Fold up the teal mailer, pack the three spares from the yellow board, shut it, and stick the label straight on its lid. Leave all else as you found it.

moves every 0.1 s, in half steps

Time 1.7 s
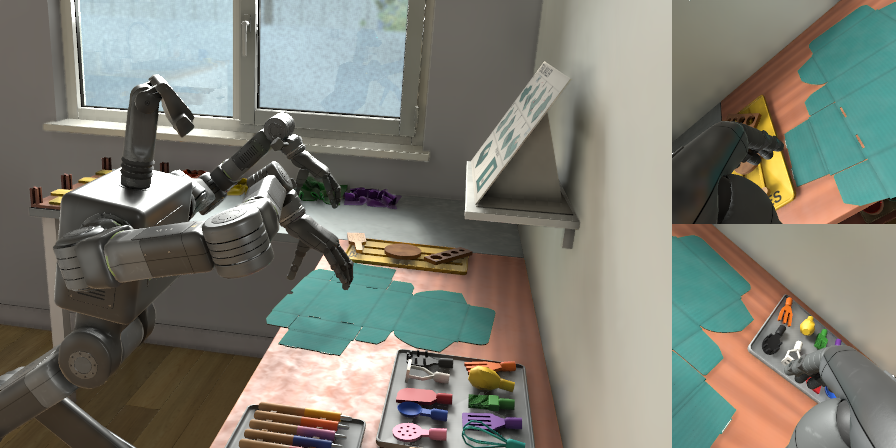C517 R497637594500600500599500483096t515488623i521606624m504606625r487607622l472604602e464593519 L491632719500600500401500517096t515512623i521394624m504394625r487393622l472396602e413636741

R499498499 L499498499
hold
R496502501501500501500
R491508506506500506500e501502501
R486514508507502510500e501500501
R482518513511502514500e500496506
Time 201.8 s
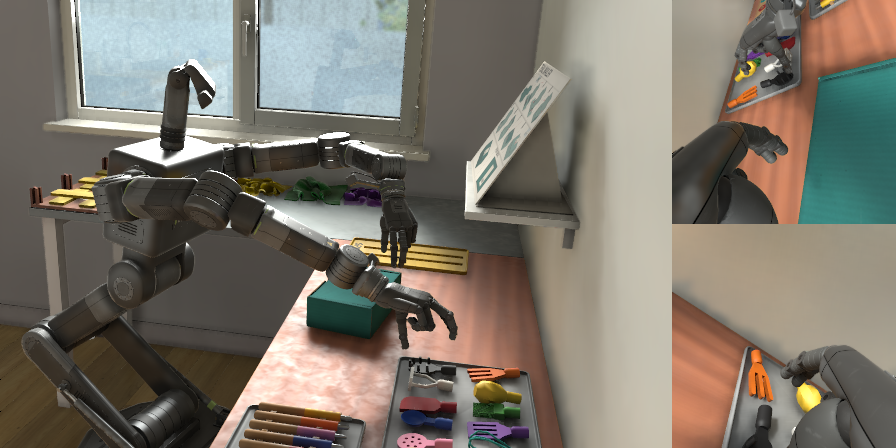C517 R554663582540591486586458472090t515495625i523599625m506600626r490540566l479539560e441599599 L540647661500600500475500597089t515505624i524402625m507401625r491460566l478461559e503603755

R499500501
L499498504
R496500501 L499498504
hold
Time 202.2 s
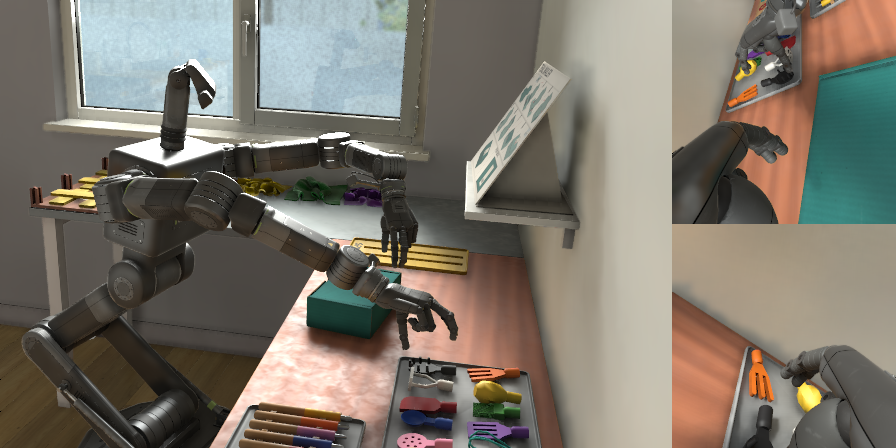C517 R554663582540591486586458472090t515495625i523599625m506600626r490540566l479539560e441599599 L541648662500600500475500597089t515505624i524402625m507401625r491460566l478461559e503603756

hold
hold
R499512504 Lt500495500i500506500m500505500
R500524506e503536494
R500532506500502500500e503546492 Lt499495500i500506500m500505500
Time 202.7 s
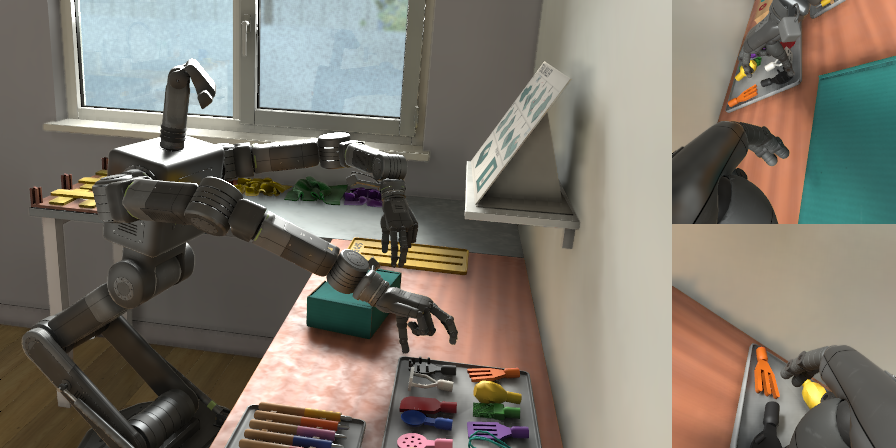C517 R555667583540591487586458472090t515495625i523599625m506600626r490540566l479539560e442602598 L541648662500600500475500597080t516501624i524407625m507406625r491460566l478461559e503603756

R499528501 Lt499495500i500506500m500505500
R499524501 Lt500495500i500506500m500505500
R497516503501500499500 Lt500495500i500506500m500505500
R496508510e500522494 Lt500495500i500506500m500505500
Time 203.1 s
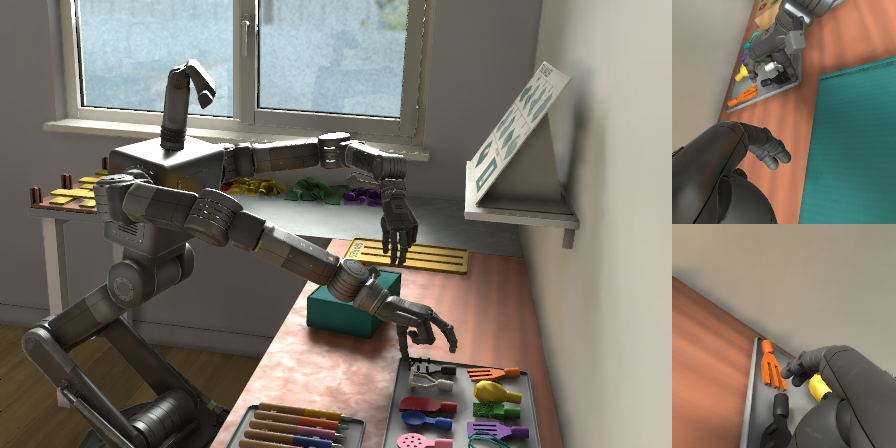C517 R555671583540591486586458471090t515495625i523599625m506600626r490540566l479539560e442608597 L541648662500600500475500597069t515496624i524413625m507411625r491460566l478461559e503603756

R494504517e496518493 Lt500495500i500506500m500505500
R496504521e499516496 Lt500495500i500506500m500505500
R496502521t502497499e499514496 Lt500496500i500505500m500505500
R496502524t504496499 Lt500496500i500505500m500505500
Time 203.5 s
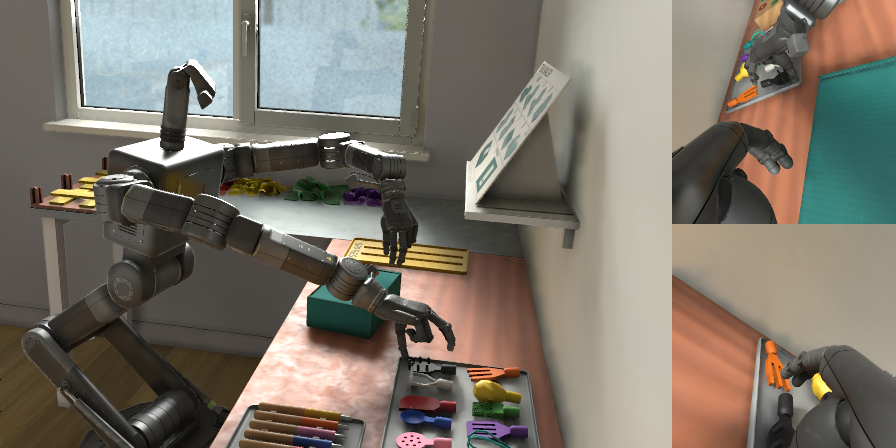C517 R554671586540591487586458471086t511498625i523599625m506600626r490540566l479539560e440609595 L541648662499600500475500597056t515490624i524421625m506417625r491460566l478461559e503603756

R494502525t505495499 Lt500496500i500505500m500505500
R496502527t506494499 Lt500496500i500505500m500505500
R494502525t506494499 Lt500496500i500505500m500505500
R496502524t506494499 Lt500496500i500505500m500505500
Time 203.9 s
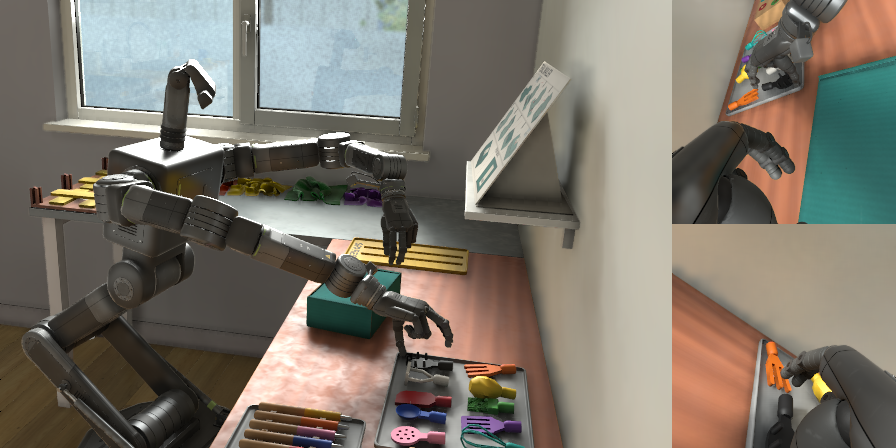C517 R554671589540591487586458471088t513496624i523599625m506600626r490540566l479539560e440610595 L541648662500600500475500597045t515486624i524427625m506423625r491460566l478461559e503603756

R496502524t506494499 Lt500496500i500505500m500505500
Rt506494499 Lt500496500i500505500m500505500
Rt506494499 Lt500495500i500505500m500505500
Lt500495500i500505500m500505500
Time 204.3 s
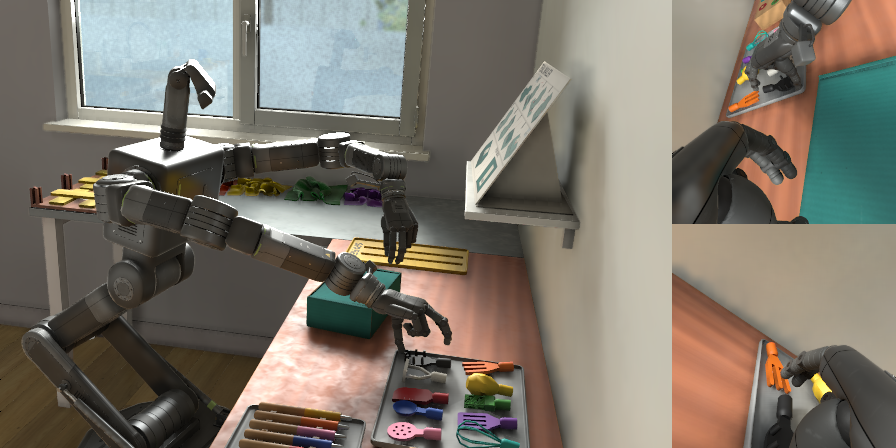C517 R554671591540591487586458471089t515495624i523599625m506600626r490540566l479539560e440610595 L541648662500600500475500597036t515481624i524432625m506429625r491460566l478461559e503603756

Lt500495500i500505500m500505500
Lt500495500i500505500m500505500
Lt500495500i500505500m500505500
Lt500495500i500505500m500505500
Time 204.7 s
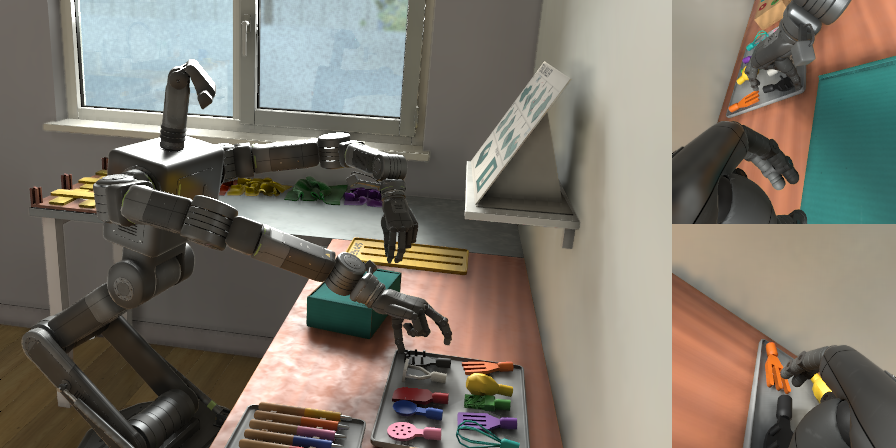C517 R554671591540591487586458471090t515494624i523599625m506600626r490540566l479539560e440610595 L541648662500600500475500597023t515475625i524439625m506436625r491460566l478461559e503603756

Rt504494499 L497496500t500495500i500505500m500505500
Lt500495500i500505500m500505500
Lt500495500i500505500m500506500
Lt500495500i500505500m500506500
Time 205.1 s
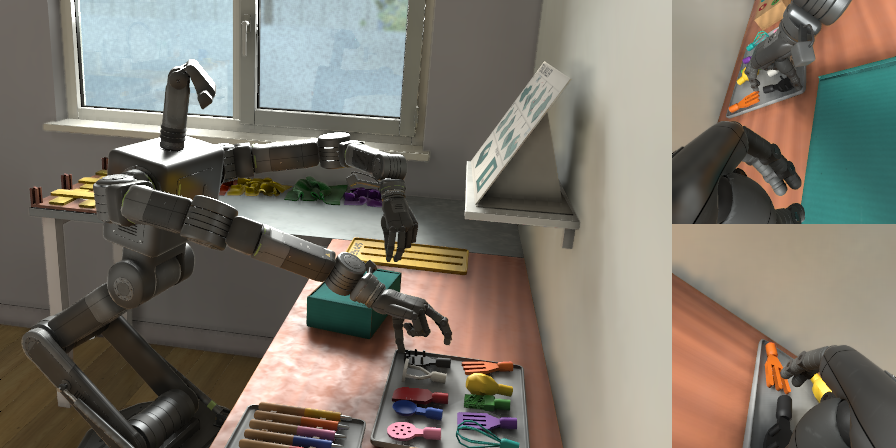C517 R554671591540591487586458471090t516494625i523599625m506600626r490540566l479539560e440610595 L540647662500600500475500597012t515470625i524444626m506441626r491460566l478461559e503603756

Lt500495500i500506500m500506500
Lt500495500m500506500
Rt503495499i500499500 Lt500495500m500505500
R499488504t500504500i500494500m500494500 Lt500495500
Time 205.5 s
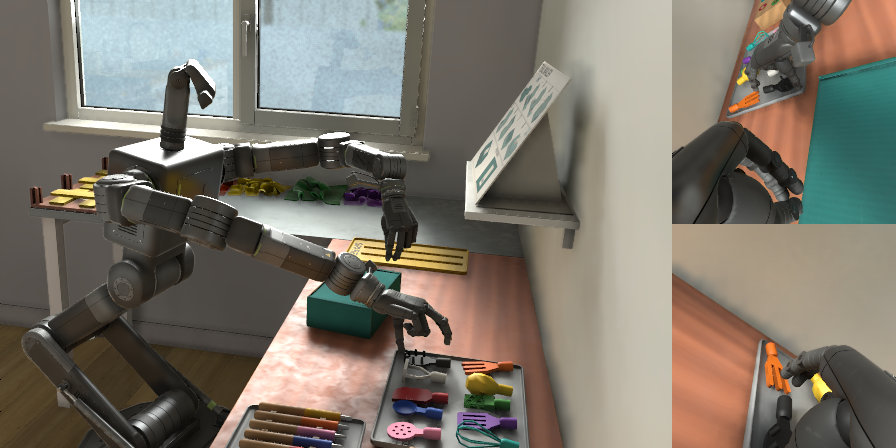C517 R554671591540591487586458471090t515494625i523599625m506600626r490540566l479539560e440610595 L540647661500600500475500597000t515463625i524450626m506449626r491460566l478461559e503603756

R499462501t500510500i500488500m500489500 Lt500494500
R493436493499496499500t500511500i500488500m500489500 Lt500494500
R480424483500492497500t499510500i500488500m500488500 Lt500496498i499502499m500502498
R455430471500482494500t499510500i500488500m500488500e442466450 Lt500490496i498504498m499505497r500499498l501500499
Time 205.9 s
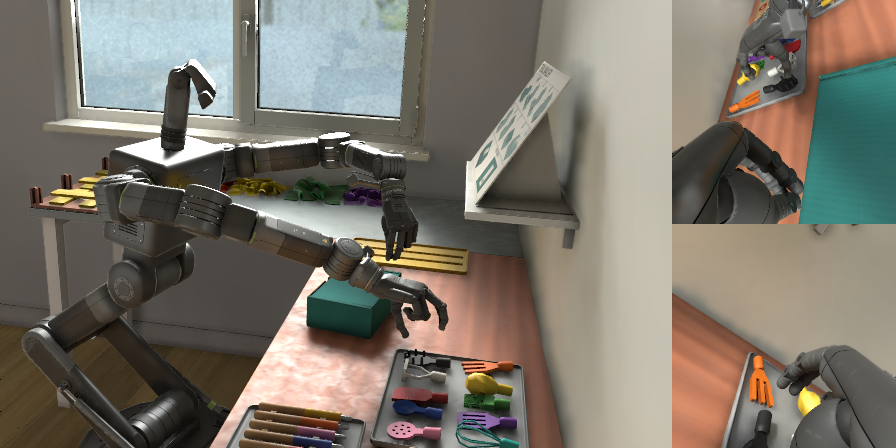C517 R552660590542590488586457474064t515505625i523584625m506586626r490540566l479539560e437603592 L541647662500600500475500597000t515459625i524450625m506450625r491460566l478461559e503603756

R431440464500472492500t500510500i500488500m500488500 Lr500500497l501500497
R414448456499464490500t500509500i500488500m500488500 Lt500496499i499502499m500501499
R408450456500462489500t500508500i500495500m500494500 Lr500500497
R407452457500462489500t500509500i500495500m500494500 Lr500500497l500500498
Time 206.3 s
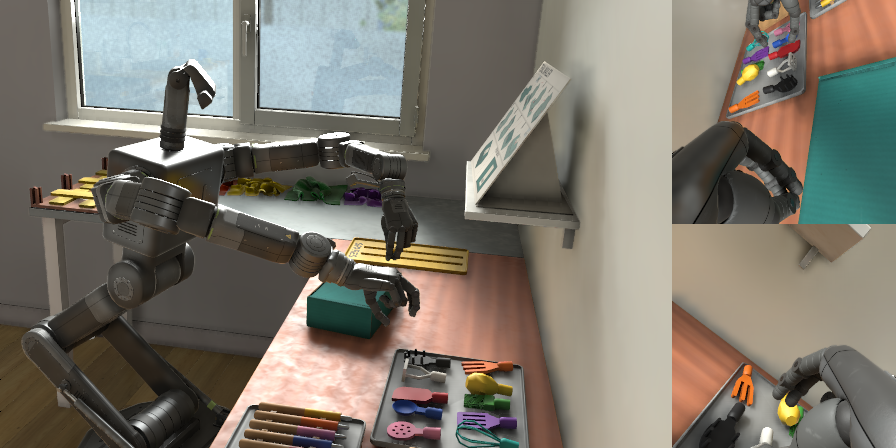C517 R536649581549587498587451494041t515516625i523572625m506573626r490540566l479539560e419597580 L540647661500600500475500597000t515459624i523450625m506450625r491460562l479461556e503603756

R408454458500462489500t500499500i500498500m500498500 Lm500502500r499499498l500499498
R431464470499470493500t501507498i500493499m500493498r500500499l500500499e455450494
R462482484500484497500t500503500i500499500m500498500r500500501l501500500e482472501
Rt500508498i500498499m500497499r500500499e500492503
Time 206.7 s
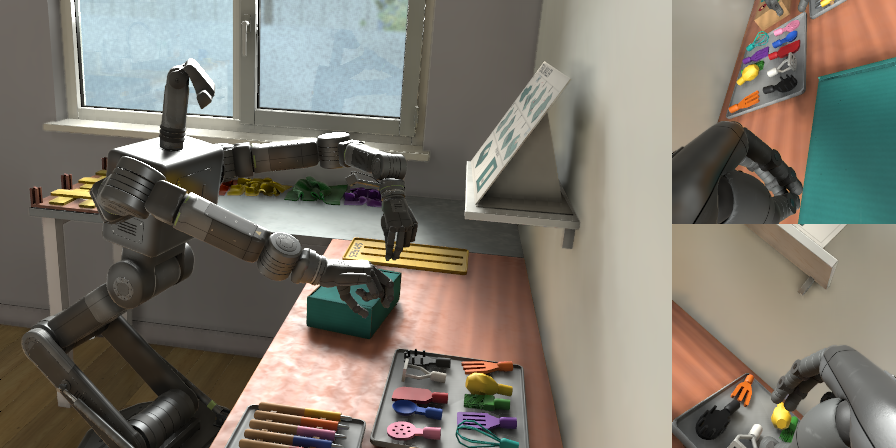C517 R525644576553585506584447509031t515522624i523567625m506568625r490540566l479539559e408588577 L540647661500600500475500597000t515459624i523450625m506450625r490459561l479460555e503603756

Rt501516496i499494498m500494498r500500498l500500498 Lr500499500
Rt500501500i500501500m501500500r500500499l499500500
Rt500506499i500498500m500497499r500500499l500500499 L497496503
Rt499493503i501505502m500505502r500500502l500500501 B501496499
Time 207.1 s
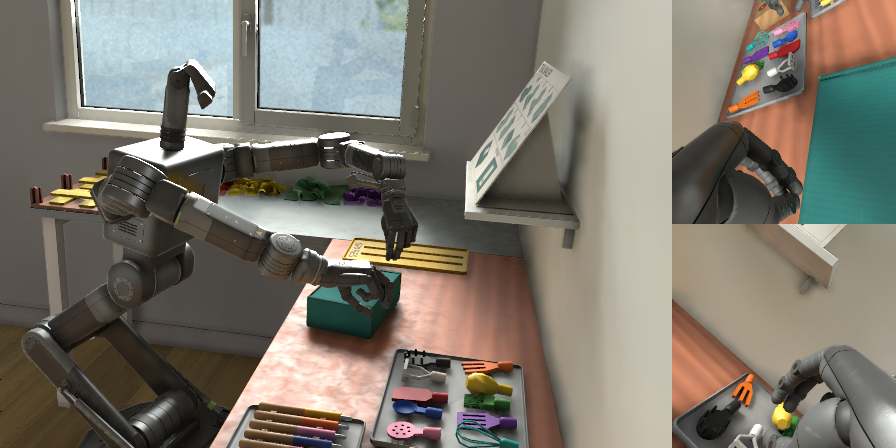C517 R525644576553585506584447509021t515529623i523566625m507566624r490540565l478539559e408587577 L540647661500600500475500597000t515459624i523450625m506450625r490459561l479460555e503603756

B502489499
R499498499t500495501 B502481498
Rt500498500i500501500m500501500 B503474497
B504467496
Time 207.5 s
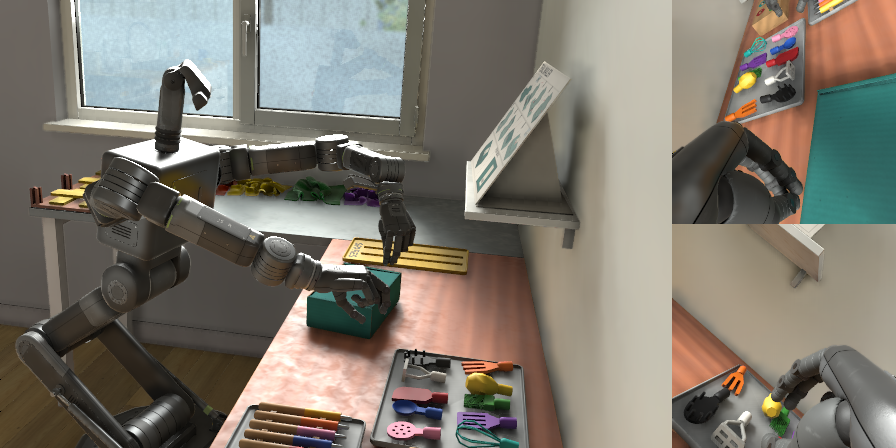C517 R523644569553585506584447508029t515525624i524569626m506569625r490540566l478539559e405587570 L538648654499600500476500597000t515459624i523450625m506450625r490459561l479460555e502603748

B506460495
B506454494
B507449494
B507444493
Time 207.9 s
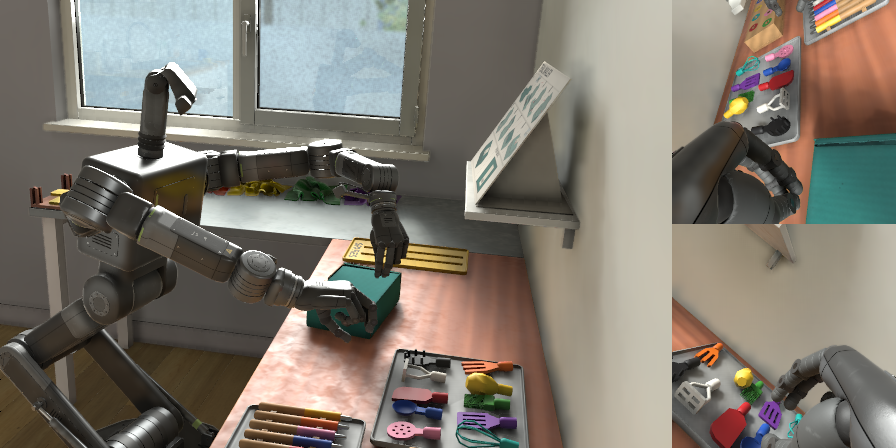C517 R514644545553585505585447507029t515524624i524569626m506569625r490540566l478539559e398587551 L531648630499600500478500597000t515459624i523450625m506450625r490459561l479460555e497603727

B508441493
B508437492
B509434492
B509433492
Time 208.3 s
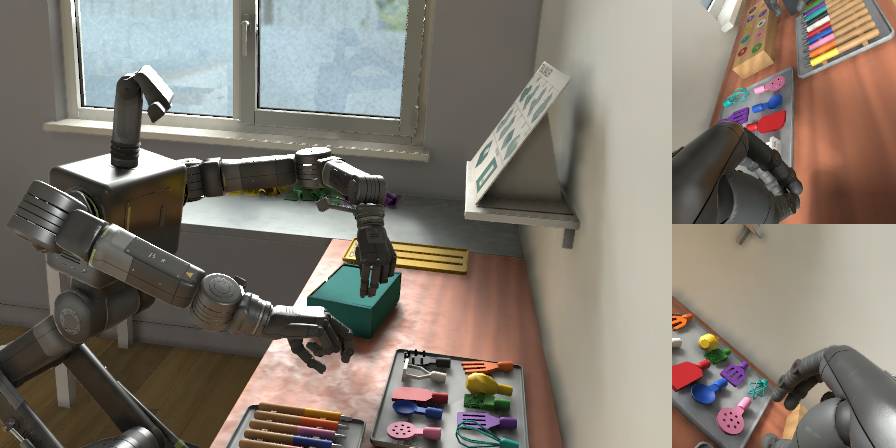C517 R502644515553585504585447505029t515524624i524569626m506569625r490540566l478539559e387587525 L521647600500600500480500598000t515459624i523450625m506450625r490459561l479460555e490603699

B509431492
B509431492
B509433491
B509435491
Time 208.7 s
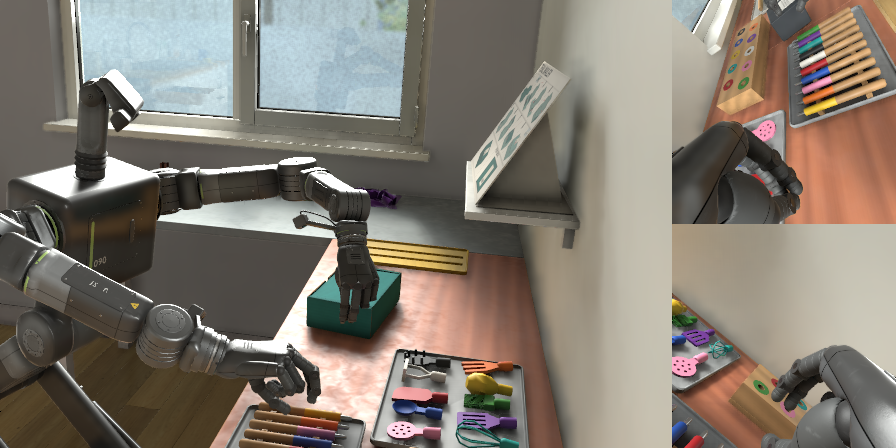C517 R489644484553585502585447502029t515524624i524569626m506569625r490540566l478539559e374587497 L510647568500600500483499598000t515459624i523450625m506450625r490459561l479460555e482603668

B508436492
B508439493
B507443493
B507448494
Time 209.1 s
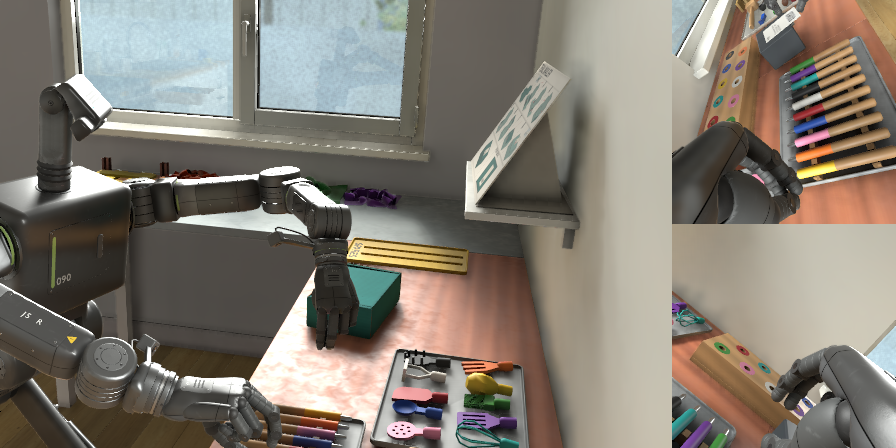C517 R477644457553585501585447501029t515524624i524569626m506569625r490540566l478539559e362587472 L500647540500600501485499599000t515459624i523450625m506450625r490459561l479460555e473603641

B506453494
B506460495
B505465496
B504472497
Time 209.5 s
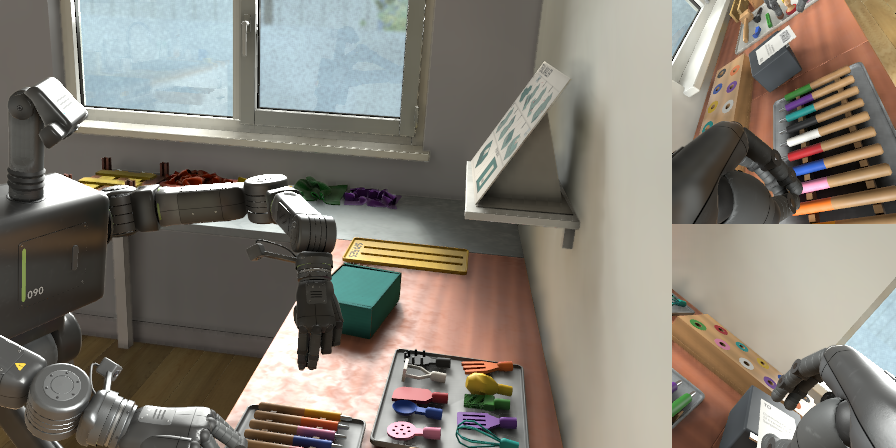C517 R469644439553585500585447500029t515524624i524569626m506569625r490540566l478539559e353587455 L493648522500600500486499599000t515459624i523450625m506450625r490459561l479460555e467603622

B503479497
B502487498
B500494499
hold
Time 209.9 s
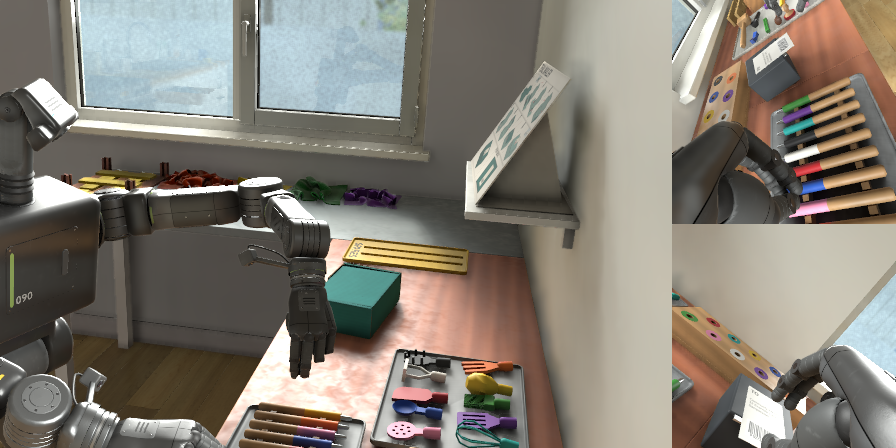C517 R466644434553585500585447499029t515524624i524569626m506569625r490540566l478539559e350587448 L491648517500600501487499599000t515459624i523450625m506450625r490459561l479460555e465603615

hold
hold
hold
R499518493502498484500
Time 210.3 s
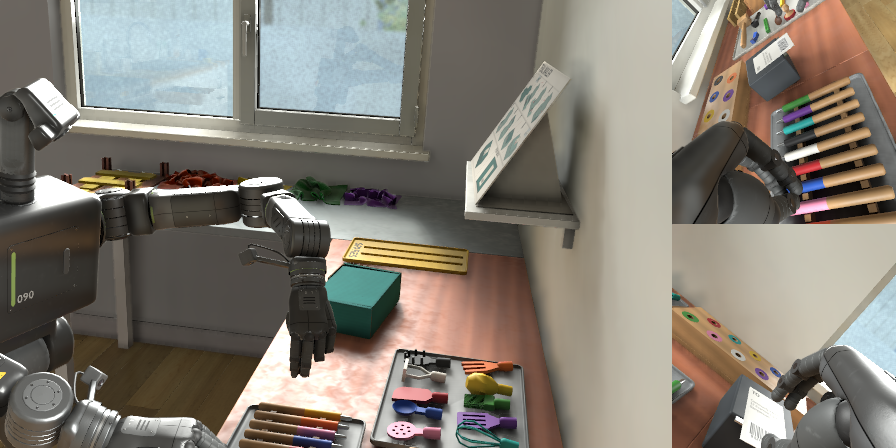C517 R466644435553585500585447499029t515524624i524569626m506569625r490540566l478539559e350587449 L491647517500600500487500599000t515459624i523450625m506450625r490459561l479460555e465603615

R496536484500496469500
R492550469500498460500
R495552460499498456500e477648483
R503558460500498452500
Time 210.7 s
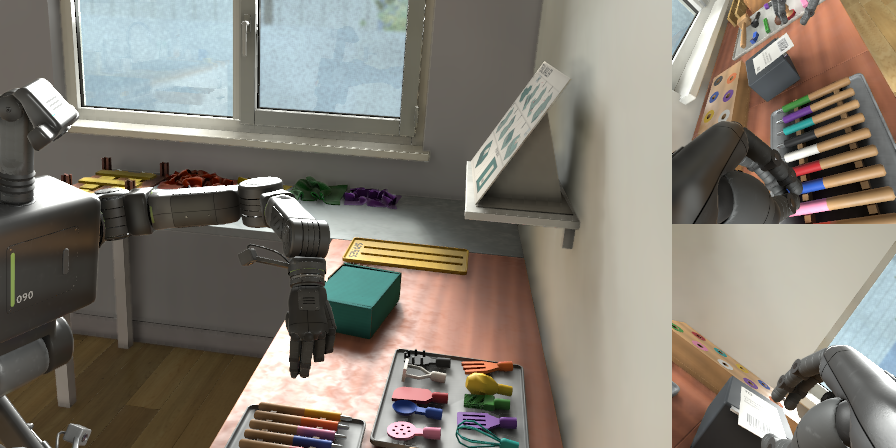C517 R467653429573568502568427501030t515524624i524569626m506569625r490540566l478539559e343613442 L491647517500600500487500599000t515459624i523450625m506450625r490459561l479460555e465603615

R517550472499498462500
R534532489499500479500
R544512502
R542508506500500497500
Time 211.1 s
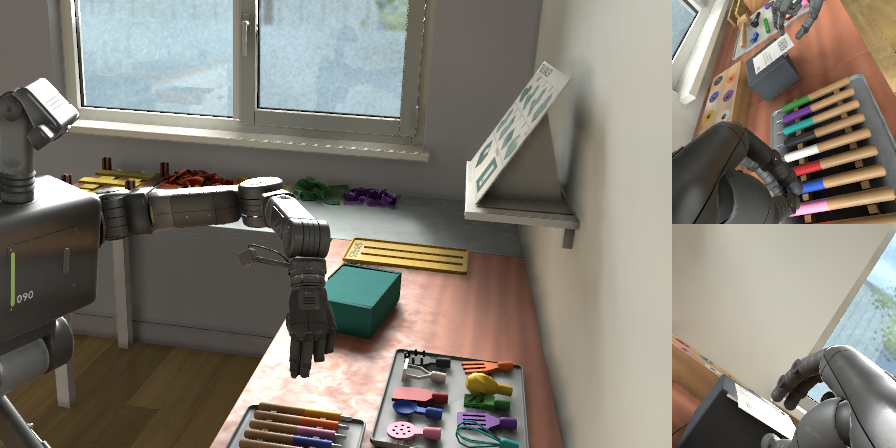C517 R474659426582557502557418502030t515524624i524569626m506569625r490540566l478539559e350626445 L491648517500600500487500599000t515459624i523450625m506450625r490459561l479460555e465603615

R528504506
R513500504
hold
hold
hold
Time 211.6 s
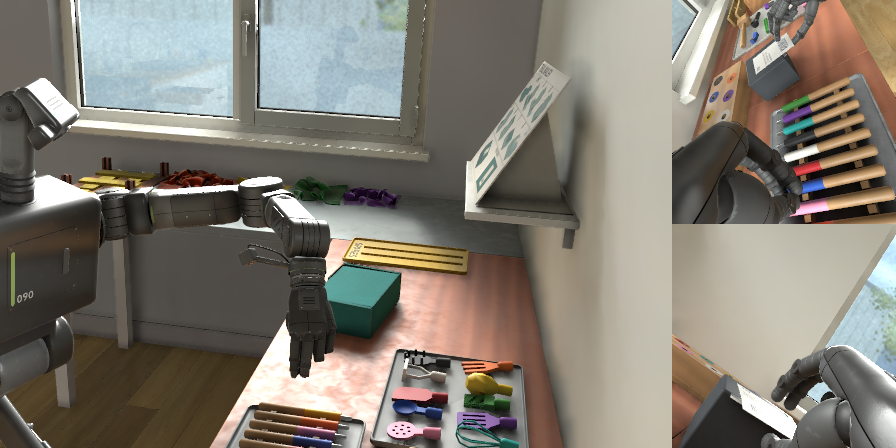C517 R476660426582557502557418502030t515524624i524569626m506569625r490540566l478539559e354627446 L491647517500600500487500599000t515459624i523450625m506450625r490459561l479460555e465603615

hold
L500498503
R500496503 L500498506
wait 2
R500496503 L499498501
hold
Rt500502500i500498500m500499500
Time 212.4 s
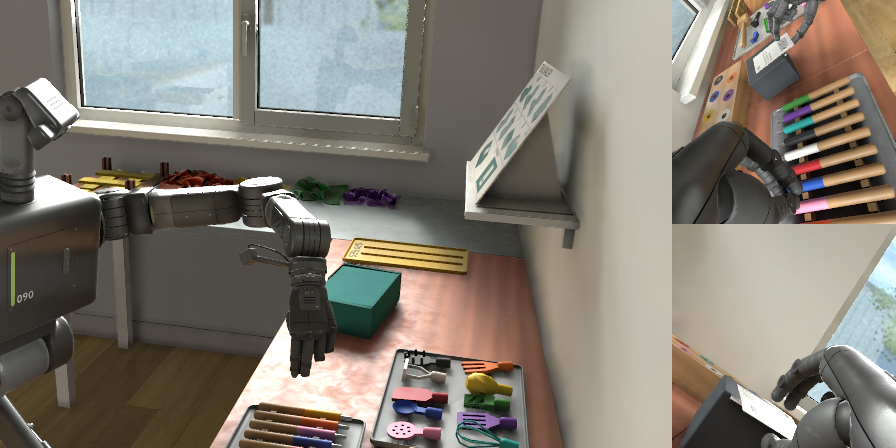C517 R477660426582557502557418502030t515524624i524569626m506569625r490540566l478539559e354627446 L491648518500600500487500599000t515459624i523450625m506450625r490459561l479460555e465603615

Rt500505500i500494500m500495500
R497498503t500505500
R499500504t500505500i500494500m500495500
R499502504t500504500i500494500m500495500
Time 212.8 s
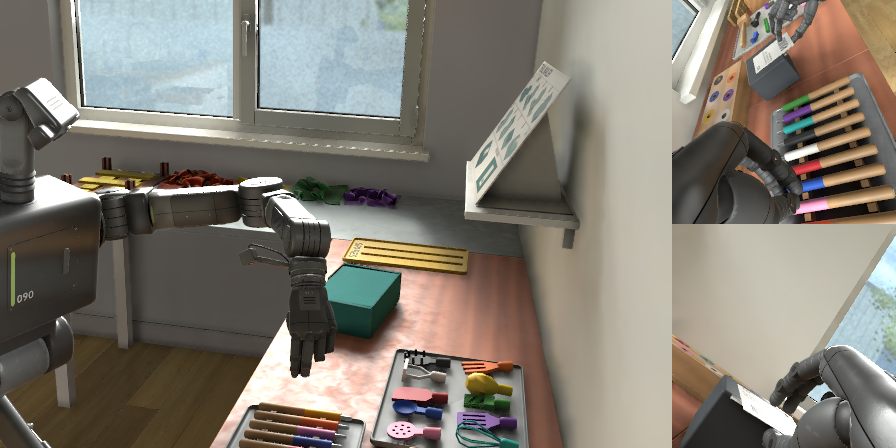C517 R476660426582557502557418502019t515529624i524563626m506564625r490540566l478539559e354628446 L491648518500600500487500599000t515459624i523450625m506450625r490459561l479460555e465603615

R499500504t500504500i500494500m500495500
Rt500504500i500494500m500495500
Rt500504500i500494500m500495500
Rt500504500i500494500m500495500
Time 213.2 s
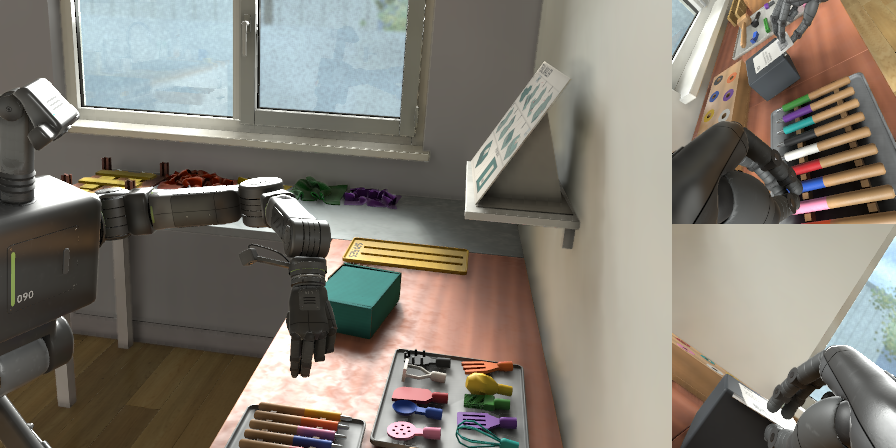C517 R477660427582557502557418502008t515534624i524556626m506558625r490540566l478539559e354628446 L491648518500600500487500599000t515459624i523450625m506450625r490459561l479460555e465603615

Rt500505500i500494499m500495500
Rt500505500m500495500
Rt500505500i500498499m500495500
Rt500503500m500499500
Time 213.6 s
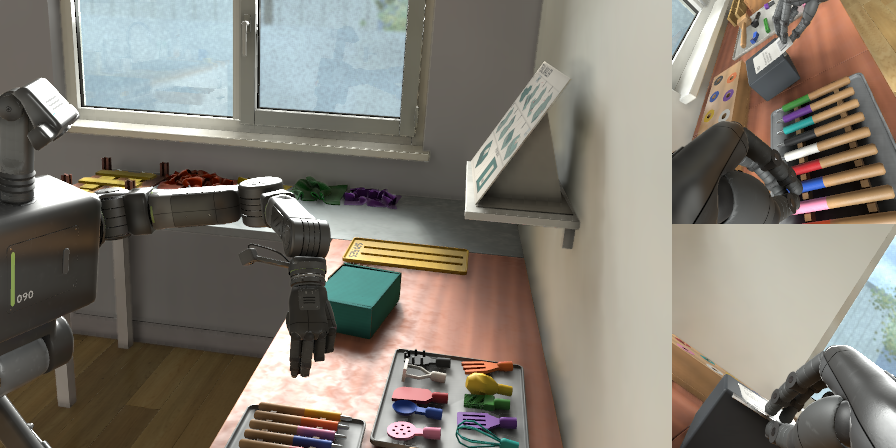C517 R476660427582557502557418502001t515537625i525553626m506553626r490540566l478539559e354628446 L491647518500600500487500599000t515459624i523450625m506450625r490459561l479460555e465603615

Rt500507497i498495498m500498498r500500499
R500494503t501512496i498493498m499496497r500500497l501500498
R500480503t501515494i497491497m499493496
R499466501r500500497l501501497
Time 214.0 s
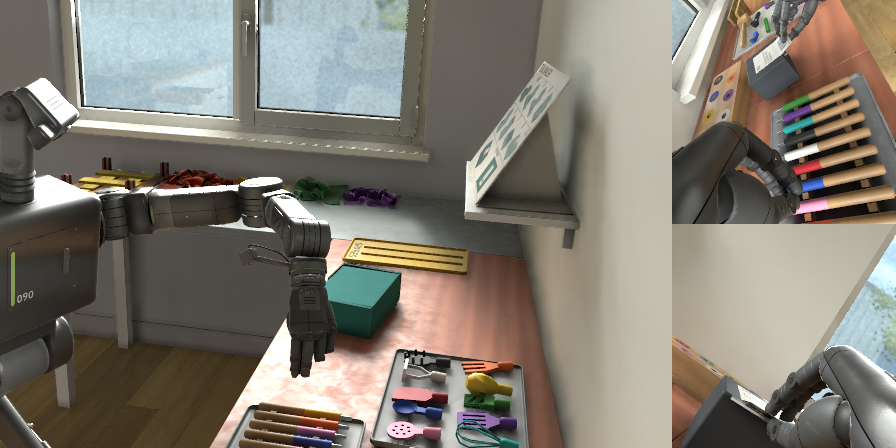C517 R477659427582557502557418502000t515539624i524552626m506552625r490540564l479539558e354627446 L491648518500600500487500599000t515459624i523450625m506450625r490459561l479460555e465603615

R497456503i497491496r500500497
R496450501r500500497l501500498
R496440501i498492497r500500497l500500498
R499436501r500500497l500500498
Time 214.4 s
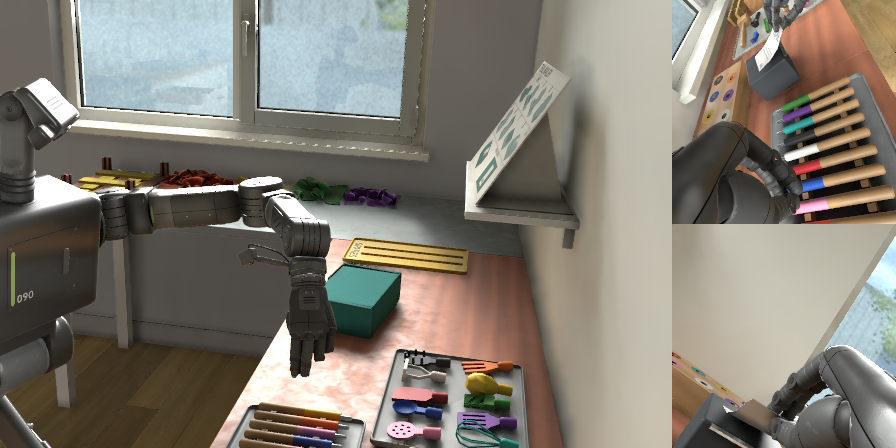C517 R476650427582557502557418502000t515541624i523551625m506552625r490540561l479540555e352623445 L491647518500600500487500599000t515459624i523450625m506450625r490459561l479460555e465603615

R500430503l500500498
R500426503r500501497l500501498
R499422504
R499432504
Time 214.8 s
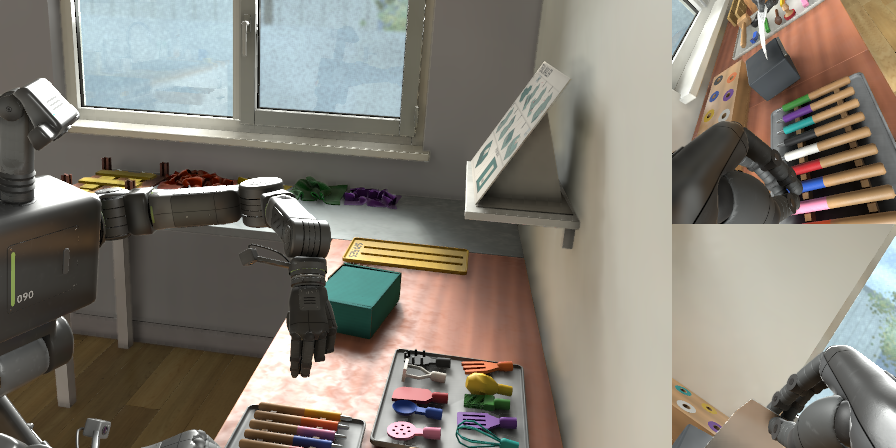C517 R477637427582557502557418502000t515540624i523551625m506552625r490541558l479541553e350615444 L491648518500600500487500599000t515459624i523450625m506450625r490459561l479460555e465603615

R500458503r500501499l500501498
hold
R499496501
Rr499501499
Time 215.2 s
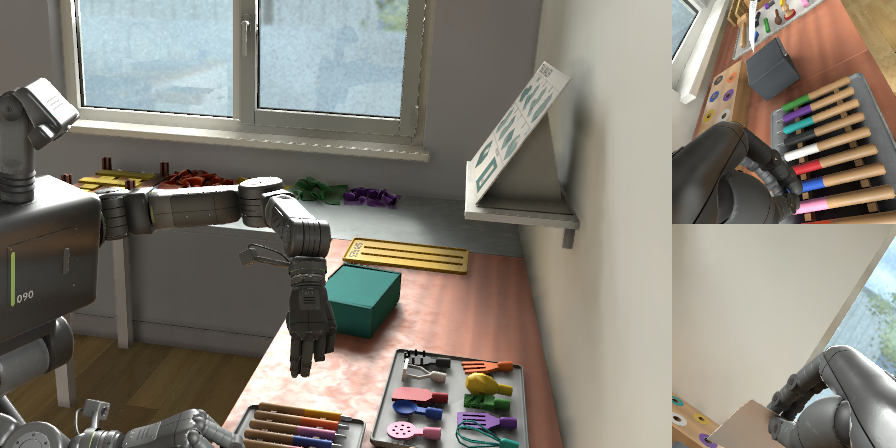C517 R477632427582557502557418502000t515540624i523551625m506552625r490542557l478542551e350612444 L491648518500600500487500599000t515459624i523450625m506450625r490459561l479460555e465603615

hold
R499498513500502500500
R497498525500504500500e492510497
R497500534500506500500e487520496
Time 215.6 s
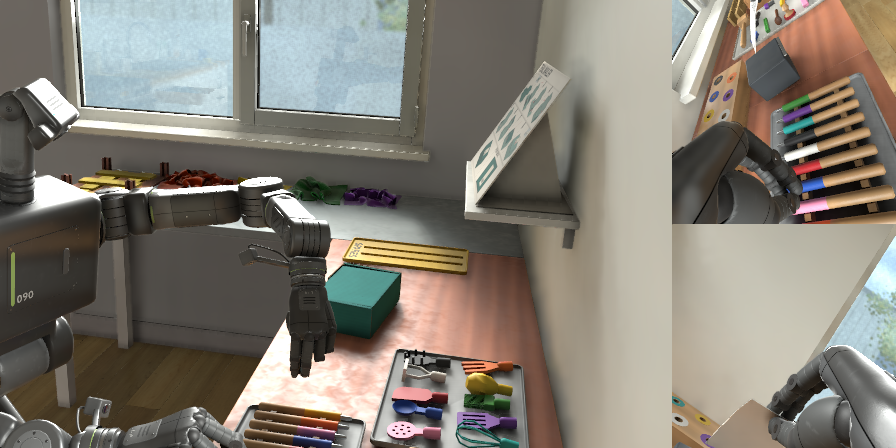C517 R476632428582557501557418501000t515540624i523551625m506552625r490542556l478542551e349613443 L491648518500600500487500599000t515459624i523450625m506450625r490459561l479460555e465603615

R496498538499506499500e484534496
R496500538500506500500
R497498540
R496498538500504497500
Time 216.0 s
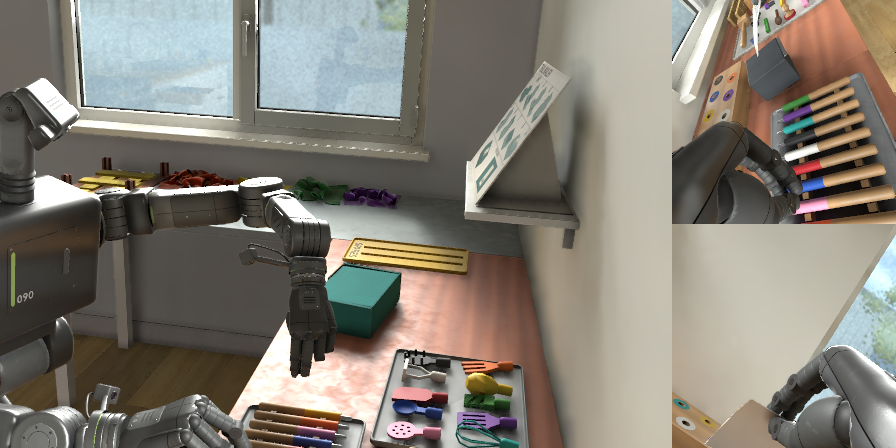C517 R476632435582557498557418499000t515540624i523551625m506552625r490542556l478542551e345621443 L491647518500600500487500599000t515459624i523450625m506450625r490459561l479460555e465603615

R496498544499506499500
R491498542499508499500
R490494541500510497500e510604535
R491494540500510497500
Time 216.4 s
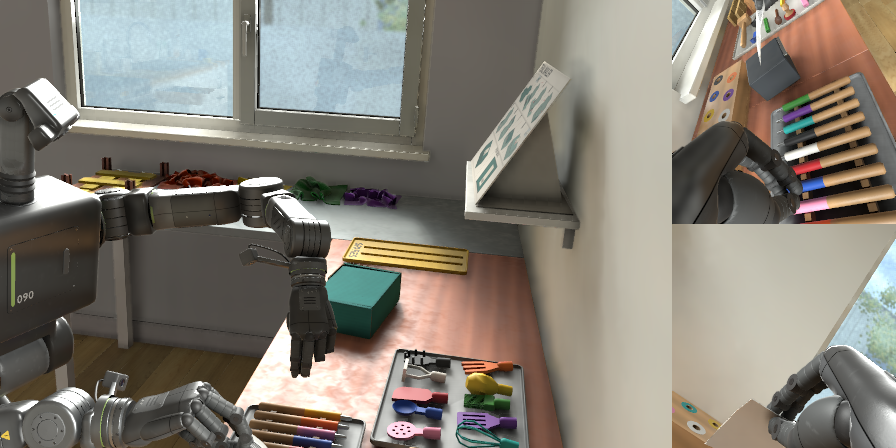C517 R475633443582557494557418497000t515540624i523551625m506552625r490542556l478542551e346643448 L491648518500600500487500599000t515459624i523450625m506450625r490459561l479460555e465603615

R494494542500510497500
R494498559500510497500
R491500588499514496500
R488500610499520496500
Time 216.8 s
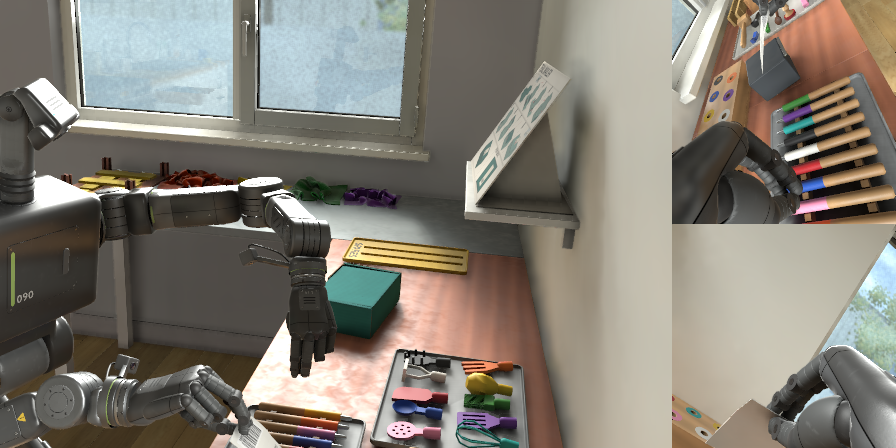C517 R474633454582555488555417493000t515540624i523550625m506552625r490542556l478542551e349659457 L491648518500600500487500599000t515459624i523450625m506450625r490459561l479460555e465603615

R487498617499524496500
R485498619499524496500t501511496m500494497r500501500
R488500619499522496500
R488500619499522496500e546550603
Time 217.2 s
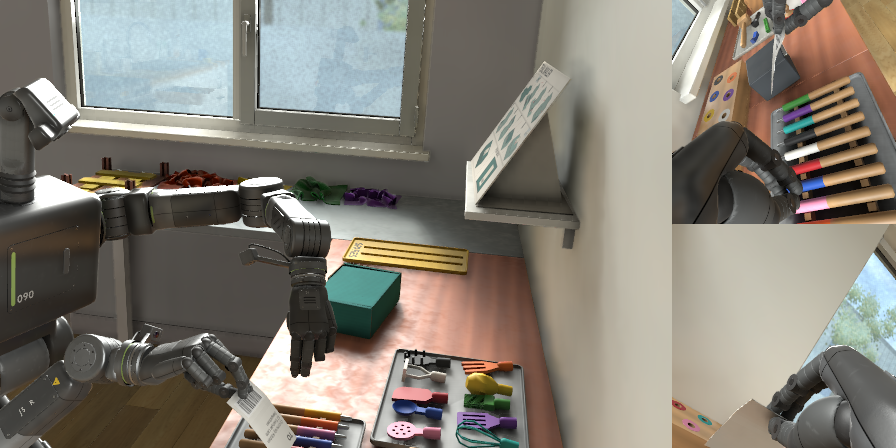C517 R471633476581553475551415485000t515540624i523550625m506552625r490543556l478542551e359677479 L491648518500600500487500599000t515459624i523450625m506450625r490459561l479460555e465603615

R488500619497522497500e541526575
R487500617497522497500e539506548
R485500619499522496500e545492537
R487498598500518497500e544486527
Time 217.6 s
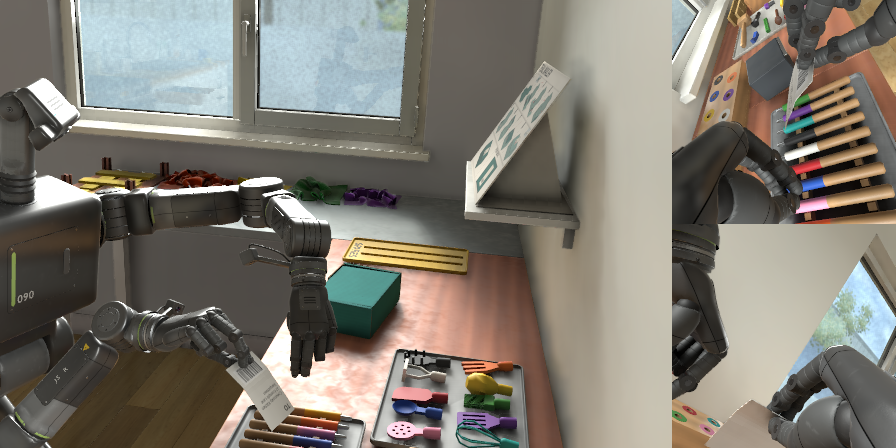C517 R469634499577551463546414478000t515540624i523550625m507552625r490543556l478542551e367680491 L491648518500600500487500599000t515459624i523450625m506450625r490459561l479460555e465604615

R491496554499510499500e527488513
R497498517e511494503
Re501498499
hold
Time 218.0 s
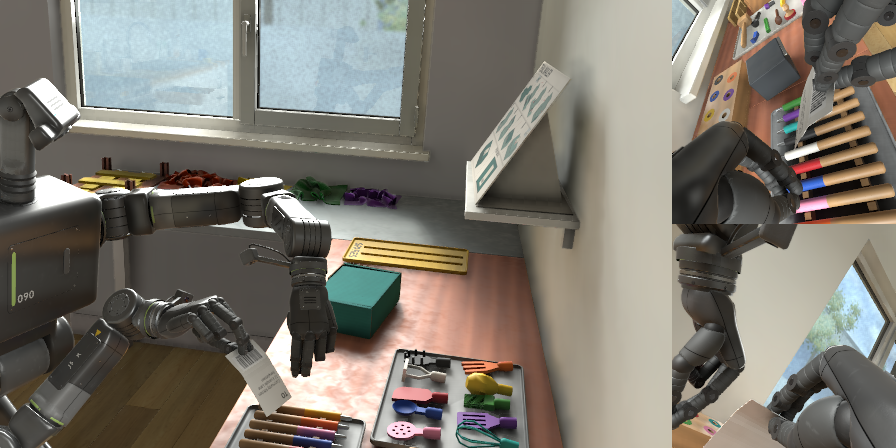C517 R468633506576550459544414476000t515540624i523550625m507552625r490543556l478542551e370679493 L491648518499600500487500599000t515459624i523450625m506450625r490459561l479460555e465604615

hold
hold
R497498497
R496498496
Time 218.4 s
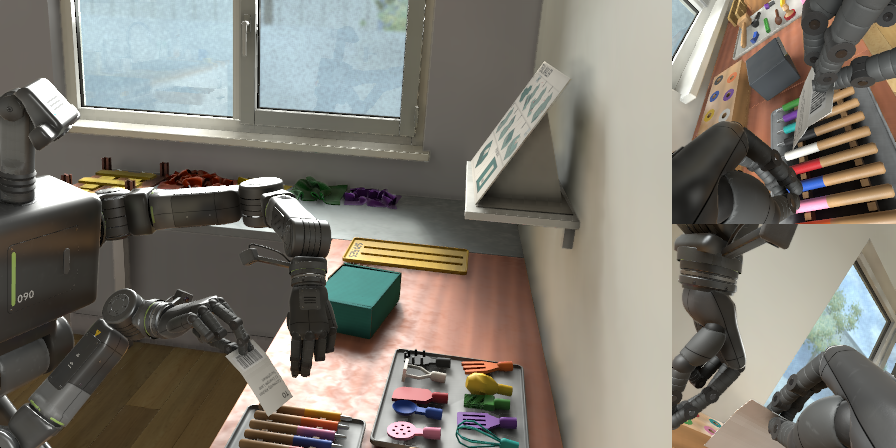C517 R468633506576550459545414477000t515540624i523550625m507552625r490543556l478542551e370678493 L491648518500600500487500599000t515459624i523450625m506450625r490459561l479460555e465603615

hold
hold
hold
B500502500
B499506501
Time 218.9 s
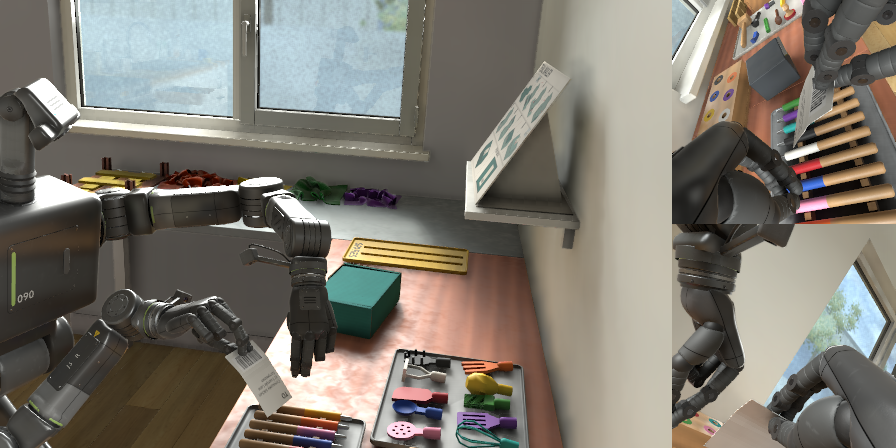C517 R468633506576550459545414477000t515540624i523550625m507552625r490543556l478542551e370678493 L491648518500600500487500599000t515459624i523450625m506450625r490459561l479460555e465604615

B498513502
B496521504
B495529505
B494536506
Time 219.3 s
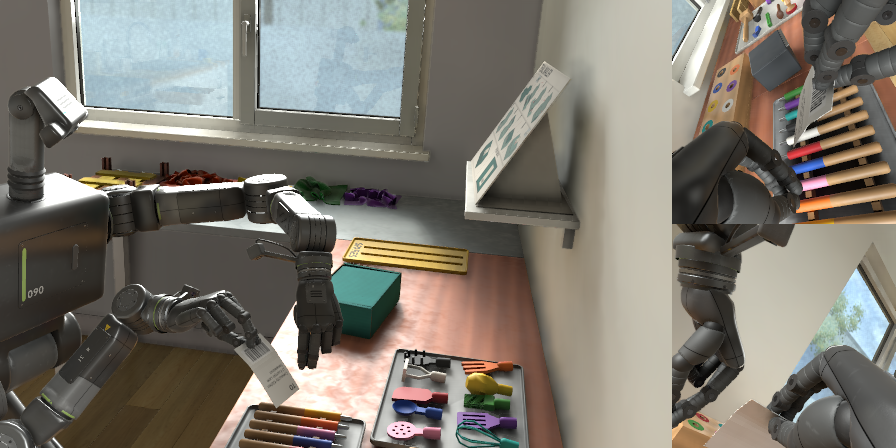C517 R471633514577550460545414477000t515540624i523550625m507552625r490543556l478542551e374679501 L494648527500600501486499599000t515459624i523450625m506450625r490459561l479460555e467603624

B493543507
B492548508
B492554510
B491557510
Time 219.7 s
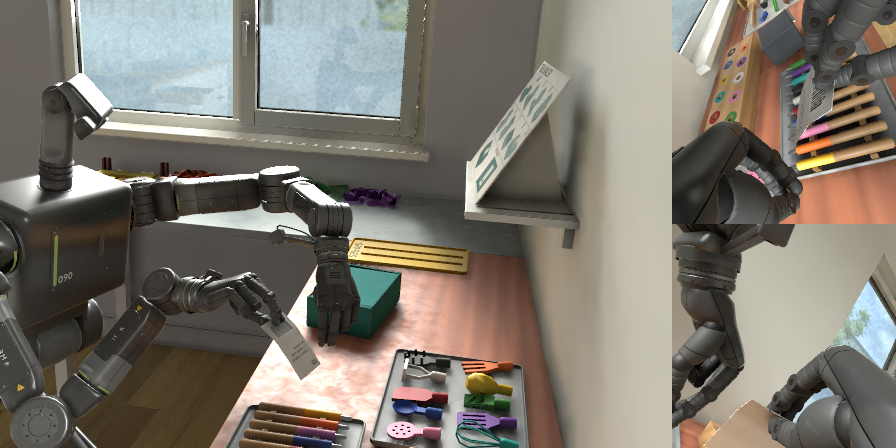C517 R480633537577550462545414478000t515540624i523550625m507552625r490543556l478542551e383678521 L503647550500600500483500599000t515459624i523450625m506450625r490459561l479460555e473603646

B490562511
B489565511
B489567512
B488568512
